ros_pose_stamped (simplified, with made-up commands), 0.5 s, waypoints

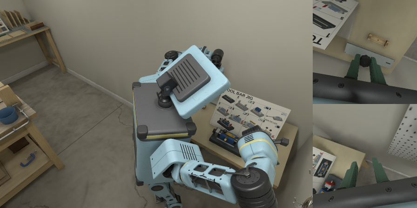R 459 -259 325, 63 -14 -77, -23 -97 -1, 34. L 431 410 271, 1 1 -100, -78 62 0, 23. Base. Camera -102 -642 1125, 8 72 -69, 99 -15 -5
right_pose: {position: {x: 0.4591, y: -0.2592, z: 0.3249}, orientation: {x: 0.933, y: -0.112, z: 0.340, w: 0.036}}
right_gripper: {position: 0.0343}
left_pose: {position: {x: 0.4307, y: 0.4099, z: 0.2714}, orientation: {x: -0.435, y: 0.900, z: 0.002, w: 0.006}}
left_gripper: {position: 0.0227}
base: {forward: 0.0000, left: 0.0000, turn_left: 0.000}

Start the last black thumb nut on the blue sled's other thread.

right_pose: {position: {x: 0.4594, y: -0.2595, z: 0.3243}, orientation: {x: 0.933, y: -0.112, z: 0.340, w: 0.036}}
left_pose: {position: {x: 0.4149, y: 0.2946, z: 0.3084}, orientation: {x: -0.572, y: 0.820, z: -0.001, w: 0.005}}
left_gripper: {position: 0.0001}
base: {forward: -0.0001, left: 0.0000, turn_left: 0.000}
